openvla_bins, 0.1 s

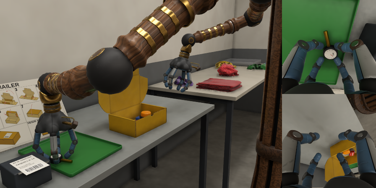R 202 -42 1521, -27 96 11, -54 -5 -84, 84, tips 0 -52 179, 52 0 179, 0 52 179, -52 0 179. L -326 237 988, 2 97 23, 25 22 -94, 53, tips 0 36 179, 35 0 179, 0 -37 179, -36 0 179. Base. Camera 1255, -2 -97 -23

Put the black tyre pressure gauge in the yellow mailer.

128 128 128 128 128 128 110 128 128 128 128 128 128 128 128 128 128 128 128 128 128 128 128 128 128 57 128 127 128 127 128 128 128 129 128 127 128 128 128 128 128
